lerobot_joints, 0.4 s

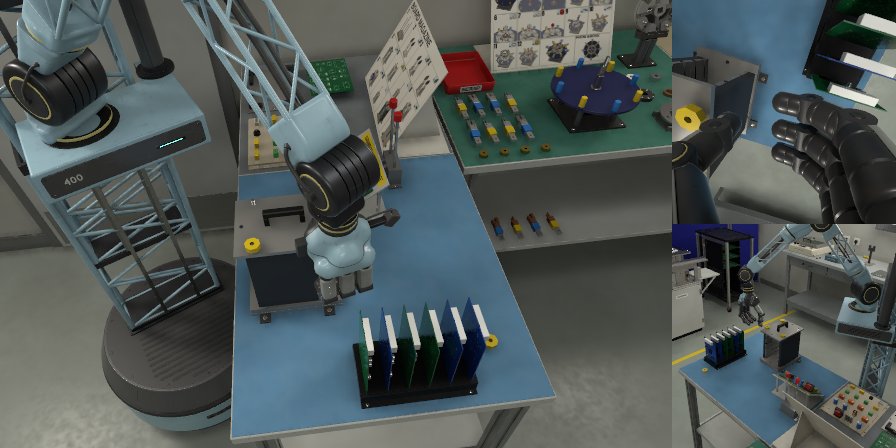R joints -32 35 -12 101 14 51 24, 645 270 228, -12 3 -99, 97 -22 -12, 33, tips 0 -59 176, 30 -3 169, 0 -3 168, -30 -3 168. Torso joints 630. Base. Camera 1076 29 928, -58 33 -75, 53 85 -4
{"j1.pos": -32.1, "j2.pos": 35.3, "j3.pos": -12.2, "j4.pos": 101.4, "j5.pos": 14.4, "j6.pos": 50.5, "j7.pos": 24.5, "grip.pos": 22, "thumb_x.pos": 0.0, "thumb_y.pos": -58.9, "thumb_z.pos": 175.9, "index_x.pos": 30.3, "index_y.pos": -2.5, "index_z.pos": 168.5, "middle_x.pos": 0.0, "middle_y.pos": -2.7, "middle_z.pos": 168.4, "ring_x.pos": -30.3, "ring_y.pos": -2.5, "ring_z.pos": 168.4, "t1.pos": 629.9, "forward.pos": 0.0, "left.pos": 0.0, "turn_left.pos": 0.0}

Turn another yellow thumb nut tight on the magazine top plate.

{"j1.pos": -33.1, "j2.pos": 31.5, "j3.pos": -12.1, "j4.pos": 108.5, "j5.pos": 14.1, "j6.pos": 47.1, "j7.pos": 24.7, "grip.pos": 26, "thumb_x.pos": 0.0, "thumb_y.pos": -64.7, "thumb_z.pos": 176.0, "index_x.pos": 30.3, "index_y.pos": -2.3, "index_z.pos": 168.4, "middle_x.pos": 0.0, "middle_y.pos": -2.5, "middle_z.pos": 168.6, "ring_x.pos": -30.3, "ring_y.pos": -2.3, "ring_z.pos": 168.3, "t1.pos": 629.9, "forward.pos": 0.1, "left.pos": 0.0, "turn_left.pos": 0.0}
